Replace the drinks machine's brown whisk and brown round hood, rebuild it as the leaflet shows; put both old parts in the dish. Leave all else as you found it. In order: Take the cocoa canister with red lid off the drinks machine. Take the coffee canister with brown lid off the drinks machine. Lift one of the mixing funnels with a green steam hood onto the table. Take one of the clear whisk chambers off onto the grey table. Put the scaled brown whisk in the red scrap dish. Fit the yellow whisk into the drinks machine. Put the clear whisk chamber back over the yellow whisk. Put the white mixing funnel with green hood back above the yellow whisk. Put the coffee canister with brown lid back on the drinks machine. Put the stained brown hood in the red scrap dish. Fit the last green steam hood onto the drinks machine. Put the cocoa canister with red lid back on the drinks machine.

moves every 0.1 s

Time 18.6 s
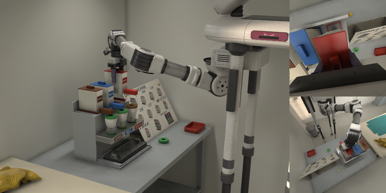C516 R466622764500600500548500588056e499578681

R545498468
R545501466500499499500e516493457
R543506465500498499500
R541510463500497499500
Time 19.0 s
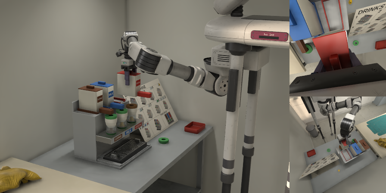C516 R484623751500600500547500588056e505575664

R538515461500497499500
R534519459500497499500
R529524458500496499500
R525527458500496499500
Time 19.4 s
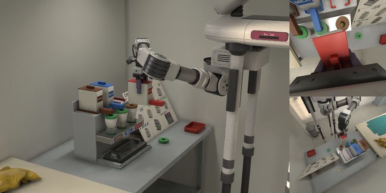C516 R498631735500600500543500591056e514579647

R520531458500496499500
R515535459500496499500e529518462
R510538460500496499500
R506540461499497500500
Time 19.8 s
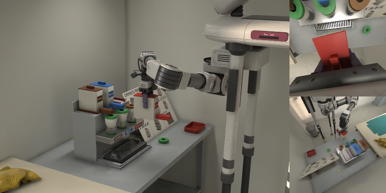C516 R505645719501600500537499593056e525586631

R502543464499497500500
R499545466
R495546469500498500500
R493547471500498500500
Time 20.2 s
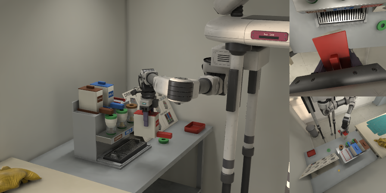C516 R505662705501600500534500594056e536596621

R492548474
R492550477
R492550482
R493549487
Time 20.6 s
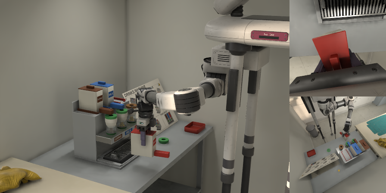C516 R502683695501600500533499594056e542606617

R496540492
R499529497e499518502
R500518499
R500512500500500500522
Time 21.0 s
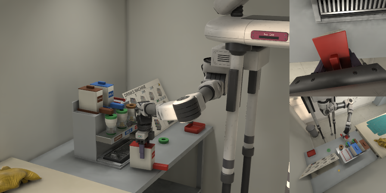C516 R501696693501600500533500594056e542613618

R500506500
hold
hold
hold
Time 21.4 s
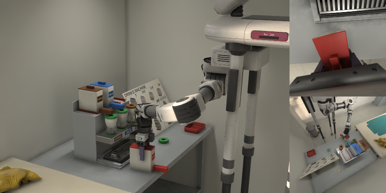C516 R501697693501600500533500594056e541614618

hold
R500500500
hold
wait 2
R500489500
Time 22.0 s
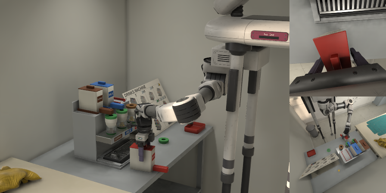C516 R501697693501600500533500594078e541614618

R499476500
R497462501
R494455502
R489451505e495477504
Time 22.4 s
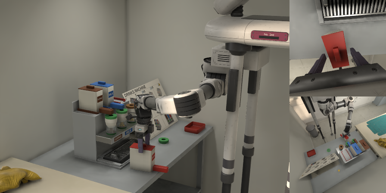C516 R500684694501600500533500594078e542606617

R483450508500501500500e491479506
R479450510e487478509
R476450511500502500500e483477513
R474453513500503500500
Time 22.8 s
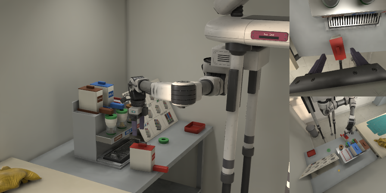C516 R492664697501600500534500594078e537597621

R472454514500504500500
R470455515500504500500
R469456515500504500500
R468458516500504500500
